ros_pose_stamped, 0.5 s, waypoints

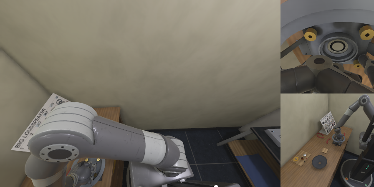R 131 438 72, 35 -18 -92, 34 94 -6, 18, tips 0 30 123, 30 -53 61, 0 72 182, -30 -55 58. Base. Camera 17 141 865, 64 -13 -75, -20 -98 0
pose: {position: {x: 0.1313, y: 0.4376, z: 0.0724}, orientation: {x: 0.163, y: 0.966, z: -0.061, w: 0.192}}
gripper: {position: 0.0181}
thumb: {thumb_x: 0.0000, thumb_y: 0.0303, thumb_z: 0.1233}
index: {index_x: 0.0303, index_y: -0.0533, index_z: 0.0605}
middle: {middle_x: 0.0000, middle_y: 0.0716, middle_z: 0.1822}
ring: {ring_x: -0.0303, ring_y: -0.0549, ring_z: 0.0578}
base: {forward: 0.0000, left: 0.0000, turn_left: 0.000}

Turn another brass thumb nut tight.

pose: {position: {x: 0.1544, y: 0.4102, z: 0.0714}, orientation: {x: 0.160, y: 0.966, z: -0.063, w: 0.192}}
gripper: {position: 0.0182}
thumb: {thumb_x: 0.0000, thumb_y: 0.0293, thumb_z: 0.1209}
index: {index_x: 0.0303, index_y: -0.0527, index_z: 0.0593}
middle: {middle_x: 0.0000, middle_y: 0.0712, middle_z: 0.1819}
ring: {ring_x: -0.0303, ring_y: -0.0542, ring_z: 0.0566}
base: {forward: -0.0003, left: 0.0000, turn_left: 0.002}
